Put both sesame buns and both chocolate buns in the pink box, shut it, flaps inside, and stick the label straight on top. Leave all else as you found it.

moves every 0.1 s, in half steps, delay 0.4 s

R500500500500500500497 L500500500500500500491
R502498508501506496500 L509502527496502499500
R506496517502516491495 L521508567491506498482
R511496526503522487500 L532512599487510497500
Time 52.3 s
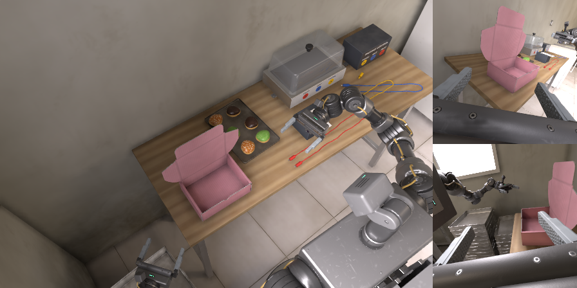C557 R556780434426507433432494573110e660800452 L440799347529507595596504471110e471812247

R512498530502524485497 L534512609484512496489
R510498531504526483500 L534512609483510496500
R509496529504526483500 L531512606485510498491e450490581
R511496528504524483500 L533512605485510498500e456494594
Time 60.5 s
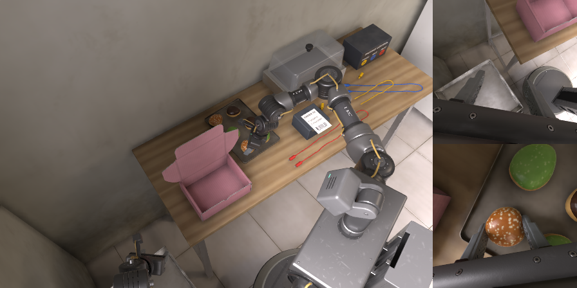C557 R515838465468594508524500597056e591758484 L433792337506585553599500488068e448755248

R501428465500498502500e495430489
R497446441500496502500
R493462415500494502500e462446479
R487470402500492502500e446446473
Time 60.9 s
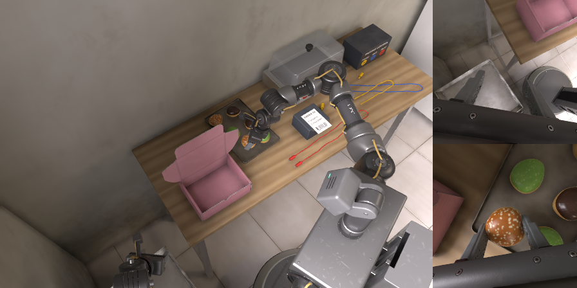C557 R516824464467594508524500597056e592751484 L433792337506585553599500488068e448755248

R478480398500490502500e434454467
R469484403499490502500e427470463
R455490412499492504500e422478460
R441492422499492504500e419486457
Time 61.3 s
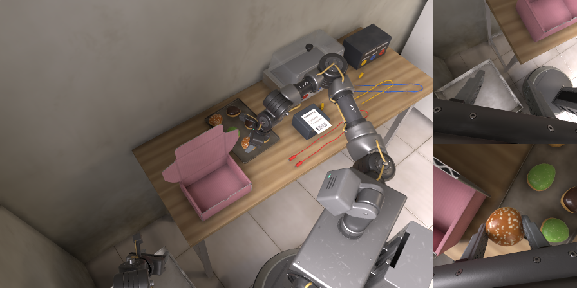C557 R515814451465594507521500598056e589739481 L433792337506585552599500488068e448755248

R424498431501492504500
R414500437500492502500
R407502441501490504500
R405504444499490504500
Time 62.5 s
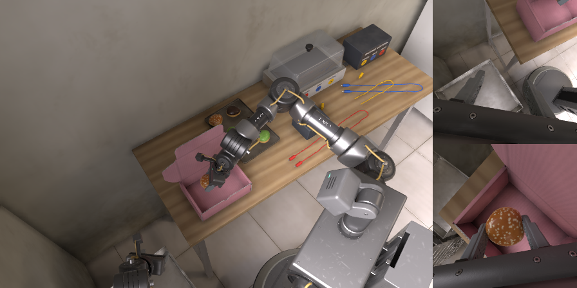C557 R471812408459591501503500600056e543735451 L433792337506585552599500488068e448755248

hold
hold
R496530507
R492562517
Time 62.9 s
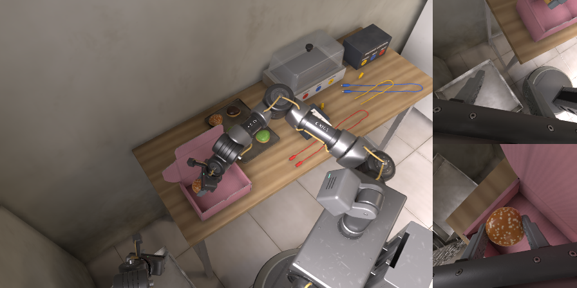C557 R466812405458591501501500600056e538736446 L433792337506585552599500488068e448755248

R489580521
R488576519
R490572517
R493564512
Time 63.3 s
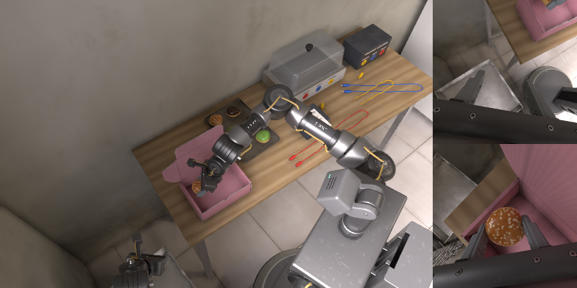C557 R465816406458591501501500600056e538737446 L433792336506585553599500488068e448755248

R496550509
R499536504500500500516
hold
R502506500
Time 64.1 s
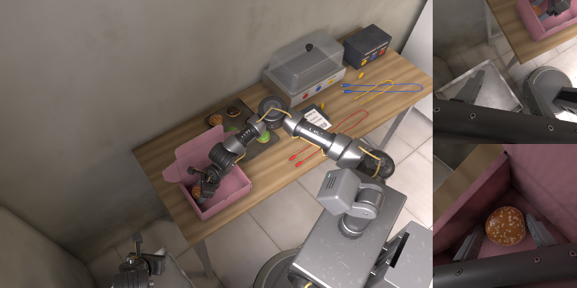C557 R462837411458591501501500600072e536754448 L433792337506585553599500488068e448755248

hold
R503462495
R506424490
R511396485
R518398481
R528408489
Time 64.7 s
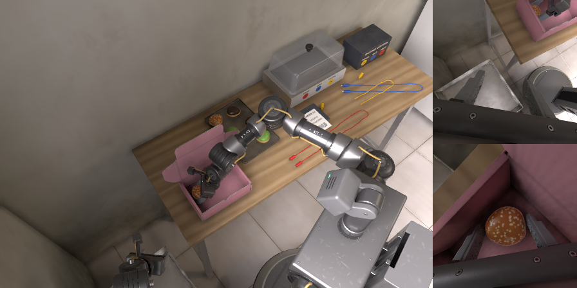C557 R462837411458591501501500600072e536754448 L433792337506585553599500488068e448755248

R544430503
R569458526500502498500
R586482546500504498500
R597498556e574488570
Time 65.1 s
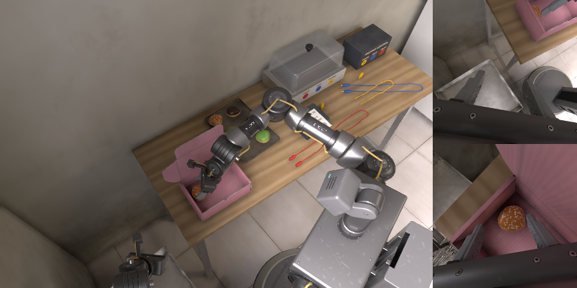C557 R465817407457591501501500600072e537742447 L433792337506585553599500488068e448755248

R600502559500504498500
R600502559500504498500
R596502562500504498500
R590502568500504498500
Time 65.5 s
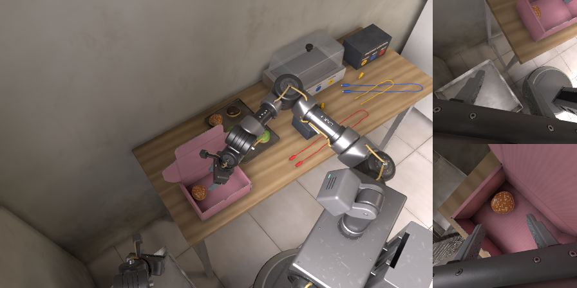C557 R479810413458591501502500600072e546735455 L433792337506585553599500488068e448755248

R582504572500506498500
R574504578500506498500e596506546
R565504585499506496503
R554504591499506496500
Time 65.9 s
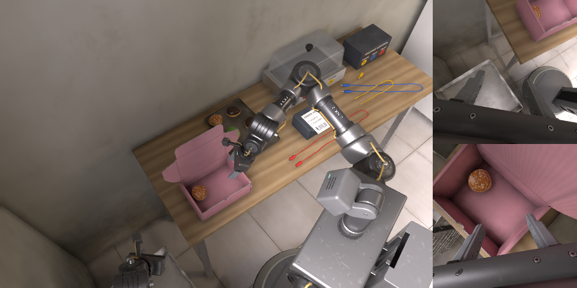C557 R499810425458591502505500600072e563734468 L433792337506585553599500488068e448755248

R546504598500508498500
R537504606501508498503
R533504611501510498505
R528504610499510496500e567514512
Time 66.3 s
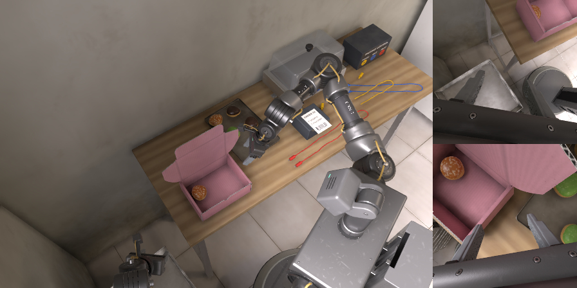C557 R513811442460591503509500600075e582736478 L433792337506585553599500488068e448755248

R526504611500510498500e560510507
R526502611501508498500
R526504611501508498504
R524512603500508498500
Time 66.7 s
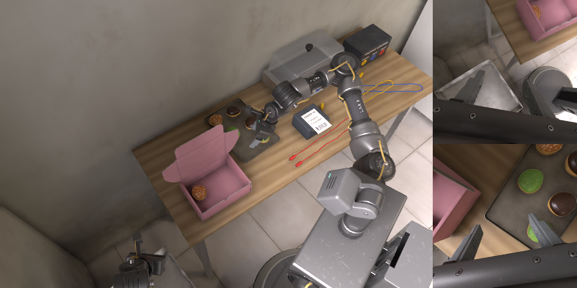C557 R520811463461592506515500599080e600741483 L433792337506585553599500488068e448755248

R518524588500508498500
R507548558
R495566528
R494552510502502500500
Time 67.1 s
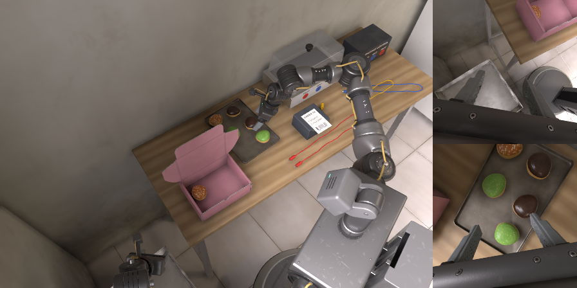C557 R526812485463593507521500598084e611743484 L433792337506585553599500488068e448755248

R497522503
hold
hold
hold
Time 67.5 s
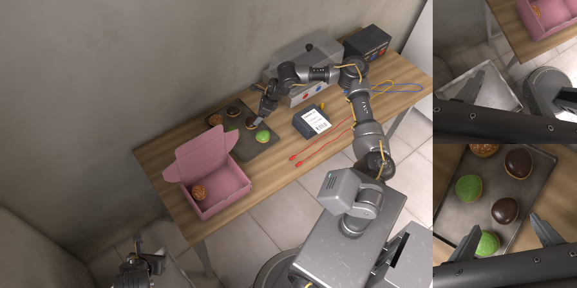C557 R527823496465593508523501597084e612748485 L433792337506585553599500488068e448755248

R490522501
R480546503500500500496
R476558504
R478554504500500500492e473522501
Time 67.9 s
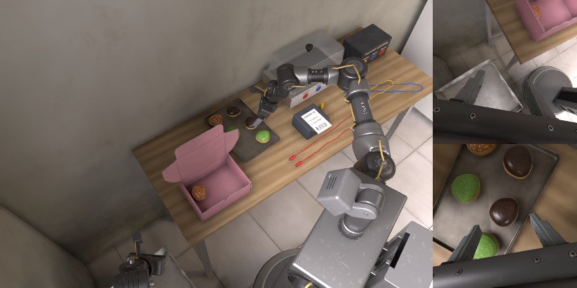C557 R527823496464593509524500597084e611750485 L433792337506585553599500488068e448755248

R482544503e477514500
R488532503
R494518501
hold
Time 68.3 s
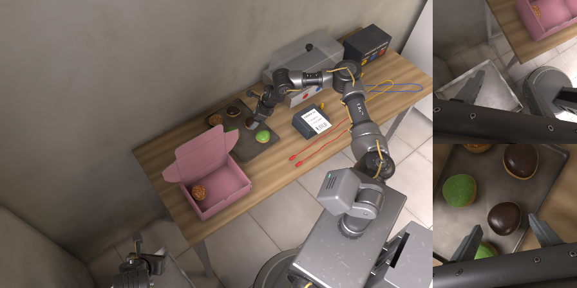C557 R523832497465593509524500597076e608753486 L433792337506585552599500488068e448755248

hold
R500500500500500500480
hold
hold
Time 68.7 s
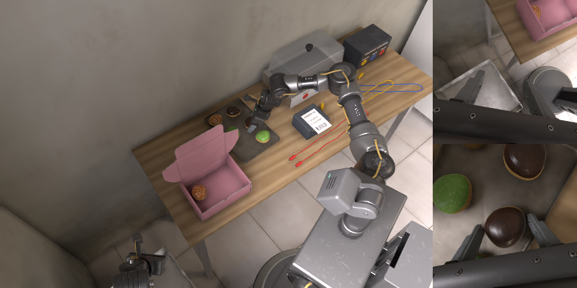C557 R521838497465593509524500597076e604756486 L433792337506585553599500488068e448755248

hold
hold
hold
hold
hold
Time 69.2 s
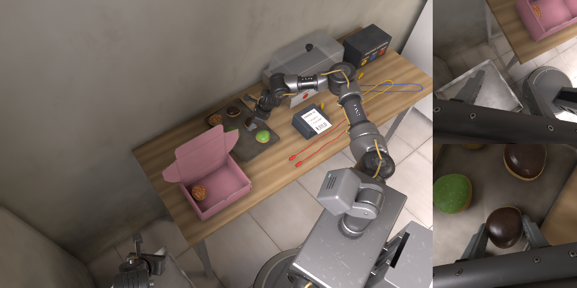C557 R521838497465593509524500597056e604756486 L433792337506585553599500488068e448755248

R502464500
R506426499
R505404495
R504414483500502500500
R498432461500508500500
R494452436500512498500
R490472412500516498500
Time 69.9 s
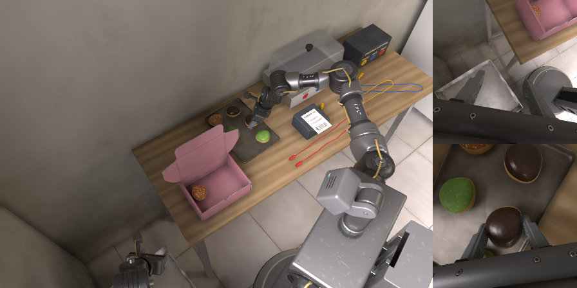C557 R521831497464593509524500597056e605752486 L433792337506585552599500488068e448755248

R486484396500520498500e454474491
R484488390498522499500e440462484
R484488389498522499500e430446477
R486490390498522499500e423430466
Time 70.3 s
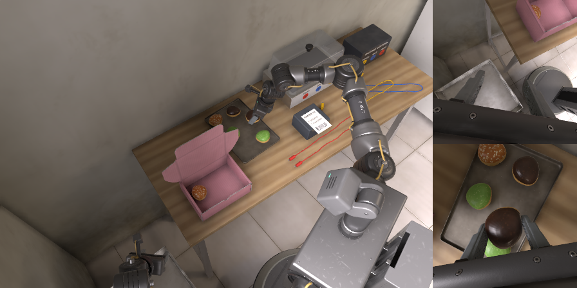C557 R521817490465593511529500596056e606746485 L433792337506585552599500488068e448755248

R486490388498522499500e411432457
R483490393498524499500e403432444
R475490395497524497500e397442437
R467492401497522497500e395456430
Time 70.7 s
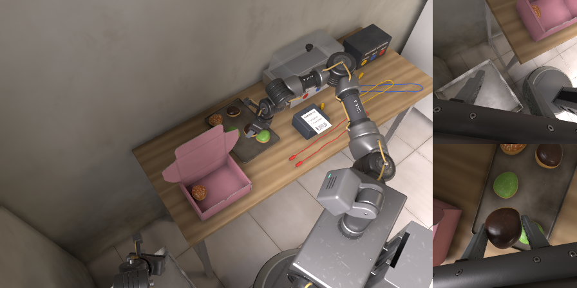C557 R518814469467593515542500591056e595738482 L433792337506585552599500488068e448755248

R459494403498522499500e394460418
R452498407500522498500e398458406
R442498412500522498500e401472403
R431500416498522499500e411490409
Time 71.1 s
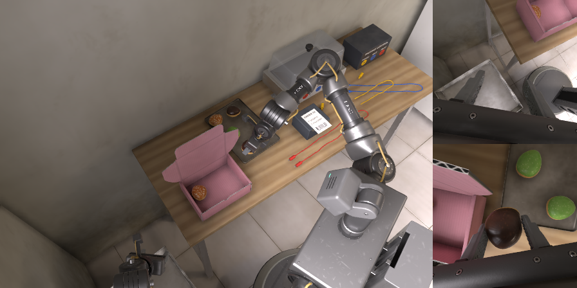C557 R515812447471594519556500583056e576725471 L433792337506585552599500488068e448755248

R424502420498522499500
R421506425498522499500e423500402
R419506426498522500500e431496392
R419504426500522500500e437504392
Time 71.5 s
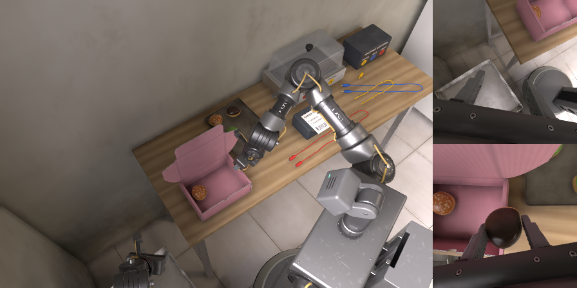C557 R505811428476594523568500573056e555717454 L433792337506585552599500488068e448755248

R424502429500520500500e444518403
R451502453498512500500
hold
R499498502
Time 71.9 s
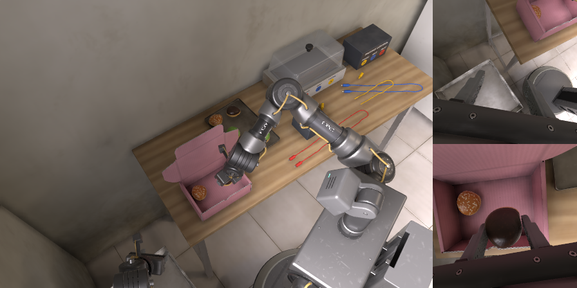C557 R489812412481595525579500562056e539717434 L433792337506585552599500488068e448755248

hold
R500498502
hold
R500506500
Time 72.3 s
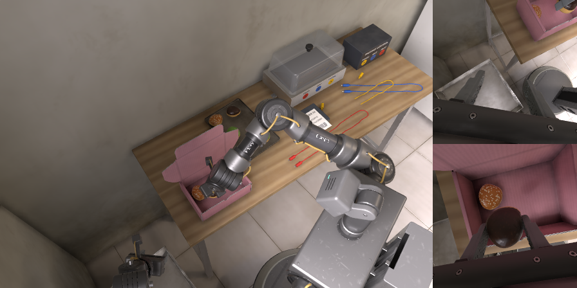C557 R478813402484595526584500554056e531720420 L432792336506585553599500488068e448755248

R502532500
R502560500
R501576498
R501576498
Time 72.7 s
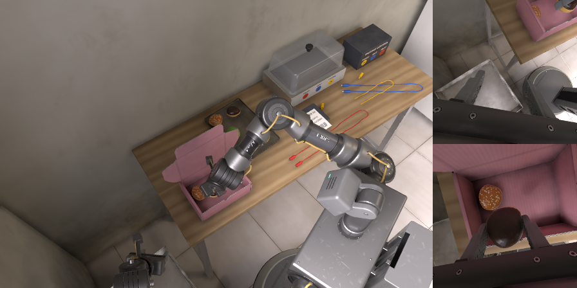C557 R478813403483595526584500554056e531720421 L433792337506585553599500488068e448755248

R501570498
R502562500
R500548500
R502534500500500500516e492518492
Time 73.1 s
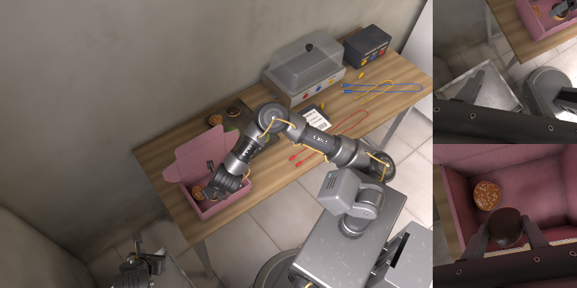C557 R478822402483595526584500554056e528726421 L433792337506585553599500488068e448755248

R500518500e496506493
Re500500498
hold
hold
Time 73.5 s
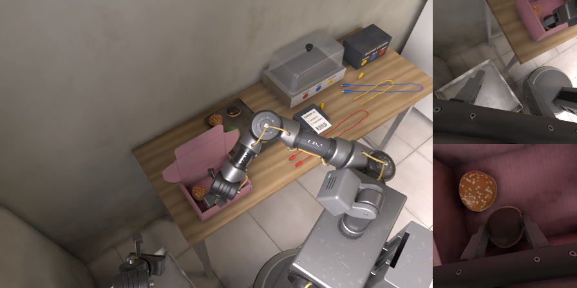C557 R479835402483595526584500554056e525736421 L433792337506585553599500488068e448755248

hold
hold
R500460500
R500420502
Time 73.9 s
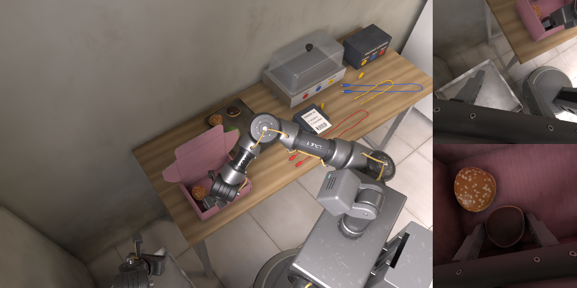C557 R478838402483595526584500554072e525737420 L433792337506585553599500488068e448755248

R500392502
R505394505
R514406521502496501500
R527432543502488501500
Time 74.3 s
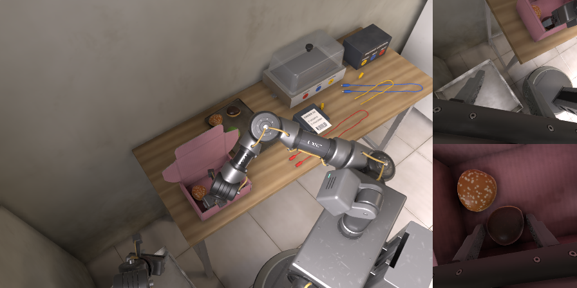C557 R478833402483595526584500554072e525735420 L432792337506585553599500488068e448755248

R546464567503480503500e555456571
R561486586503476503500
R567498594503474503500
R570500596503472503500
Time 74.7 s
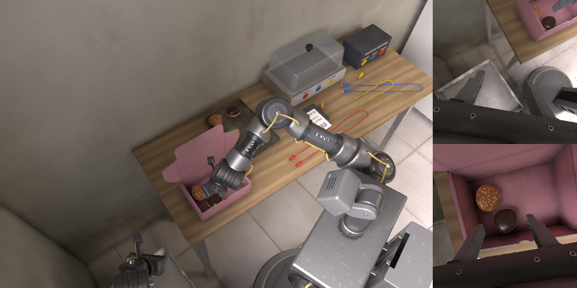C557 R480813405482595526583500556072e531721422 L433792336506585553599500488068e448755248

R569502594503472505500
R569500594503472505500e601500598
R569500594503474505500e610506592
R567500594503474503500e617514588
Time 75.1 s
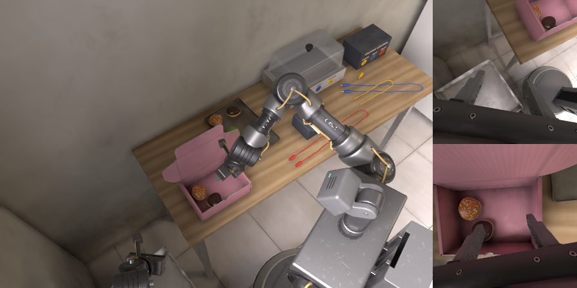C557 R492810421475594525572501569072e544714439 L433792337506585553599500488068e448755248

R561502594503474503500e620526583
R548502593503474503500e617532569
R530502592503476505500e603536554
R514502594503480503503
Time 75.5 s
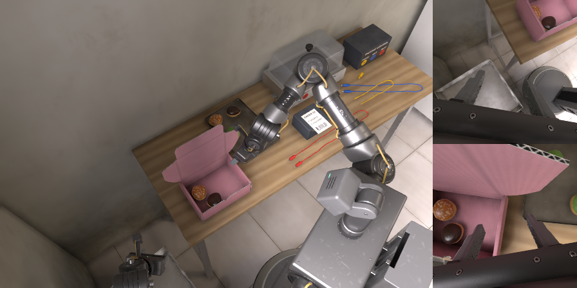C557 R506810440467592521558502582072e564715459 L433792337506585553599500488068e448755248

R493502593503482503500
R474506591503484503506
R453506592503486503500
R438506590502488501500
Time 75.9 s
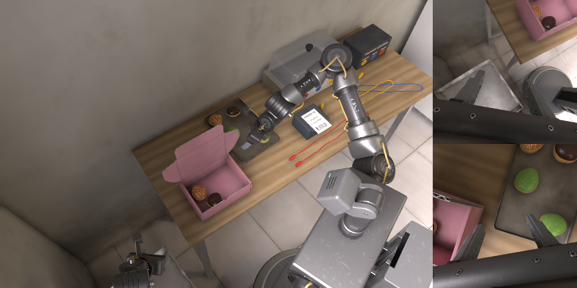C557 R515810459461591517543502590072e588721474 L433792337506585553599500488068e448755248

R428506591502488501500
R428508589503490503505
R429514584503490503500
R432524575503492503500
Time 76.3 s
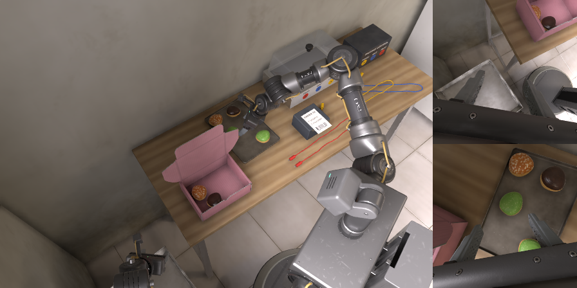C557 R508812478458590514533501595079e595728479 L433792337506585553599501488068e448755248

R448548548
R465566525500498500500
R481552507
hold
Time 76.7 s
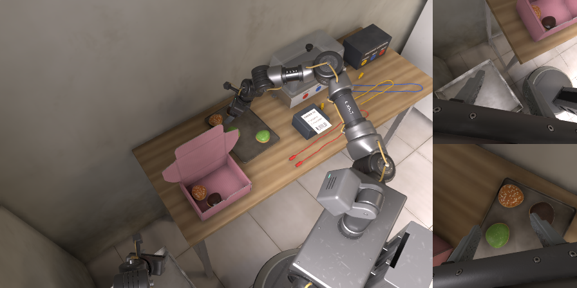C557 R494814496456589511525500597084e586733478 L433792337506585553599501488068e448755248

hold
hold
hold
R484520504
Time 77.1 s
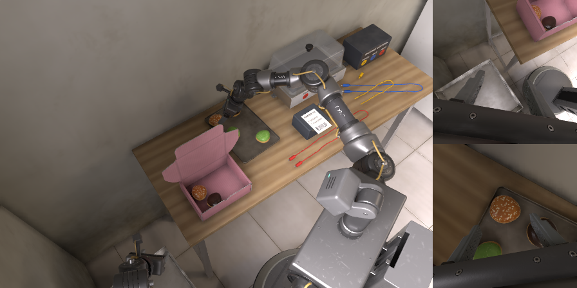C557 R488824501456589511524500597084e576742477 L433792337506585552599500488068e448755248

R469538508500500500497
R463554509
R467554508
R477548506
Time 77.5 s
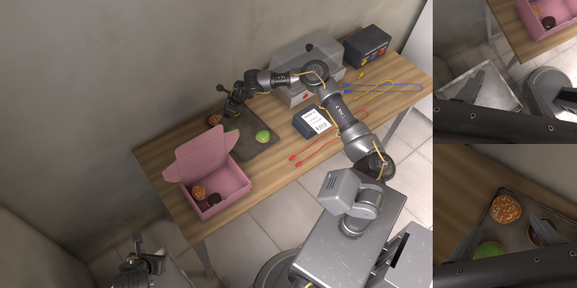C557 R488824501455589511524500597084e576742477 L433792337506585553599500488068e448755248

R483534504500500502495
R492518502
R498510500502500500480
hold
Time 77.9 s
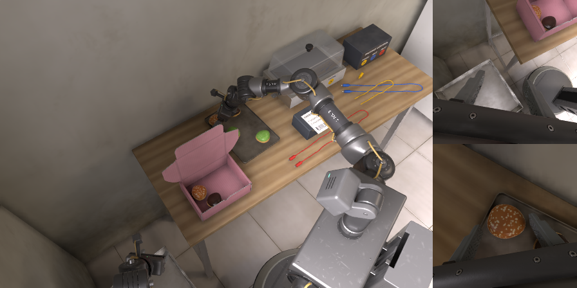C557 R481834502456589511524500597081e568749475 L432792337506585552599500488068e448755248

hold
hold
hold
hold
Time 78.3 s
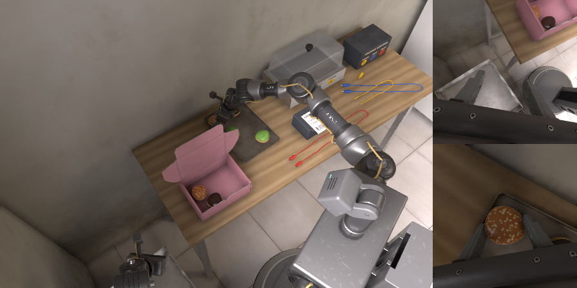C557 R480837503455589511524500597056e566753474 L433792336506585553599501488068e448755248

hold
R502466501
R506430500
R509404496
R517412487
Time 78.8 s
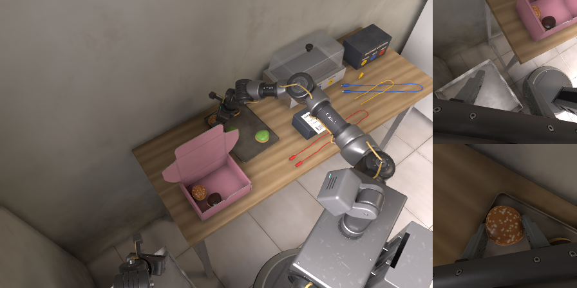C557 R479838503455589511524500597056e565753474 L433792337506585553599500488068e448755248

R530430472500498500500
R546452455500496500500
R560472437498494500500
R570482426498494499500
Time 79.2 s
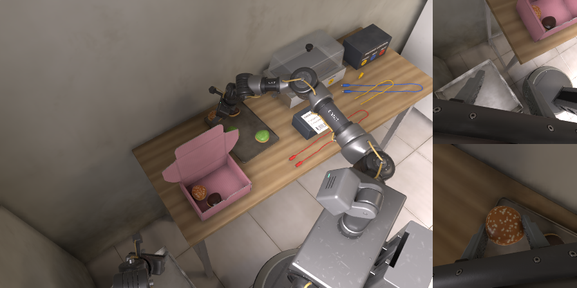C557 R480827503455589511524500597056e568746474 L433792337506585552599500488068e448755248

R577488421500494498500
R576488419500492498500e569478513
R576488417500492498500e567478510
R576488417498492499500e557482506
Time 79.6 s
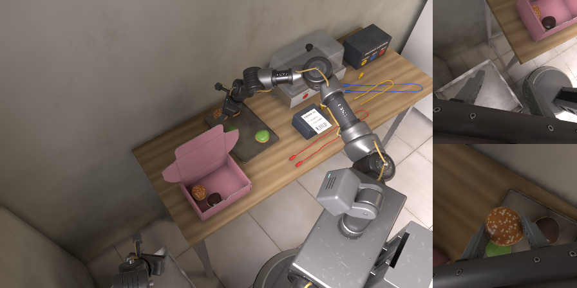C557 R489816494455589510522500598056e579737477 L433792337506585553599500488068e448755248

R568490419500494498500e544486503
R558492419500494498500e531486500
R541494419500492498500e512486497
R523494420498492499500e490482492
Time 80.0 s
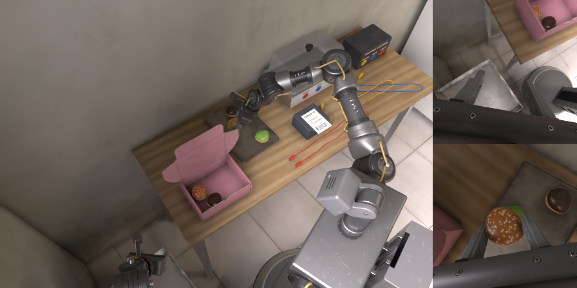C557 R504813478455589508517499599056e594732480 L433792337506585553599500488068e448755248

R502498419498492499500e463476485
R482498420500494498500e439478480
R461500421500494498500e421482475
R445502421500492498500e407484468
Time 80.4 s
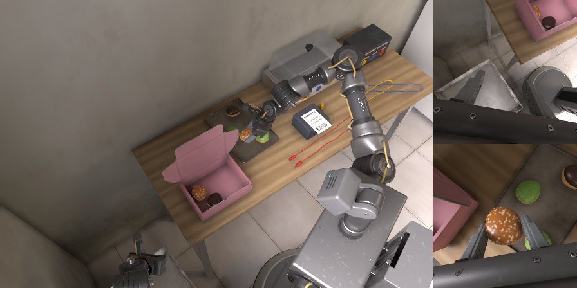C557 R516811462455589506513499599056e601730480 L433792337506585553599500488068e448755248

R431504423500492500500e401486461
R423504423500494500500e397492454
R421504423498494500500e400496447
R421502423498494499500
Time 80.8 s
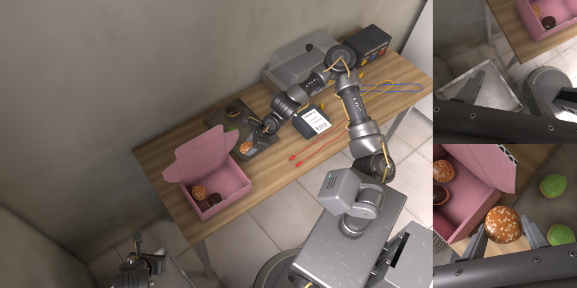C557 R513811446456589504508500600056e590725477 L433792337506585552599500488068e448755248

R421504423500492500500
R426504428500494500500
R451502453500496500500
R481500482
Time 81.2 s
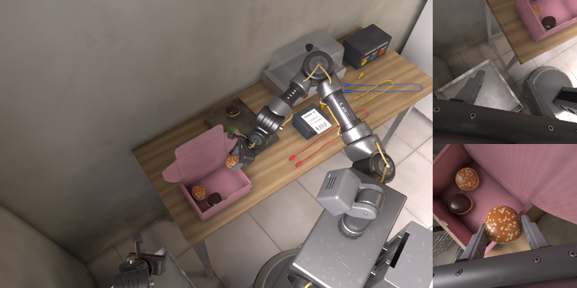C557 R498812430456590502503500600056e569723468 L433792337506585552599500488068e448755248

R500498500
hold
hold
hold
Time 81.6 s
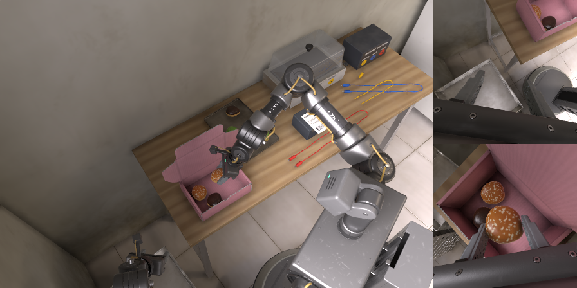C557 R484813417457590500499500600056e553724457 L432792337506585553599500488068e448755248

R494530508
R492562517
R491580521e485556512
R491576521e486552510
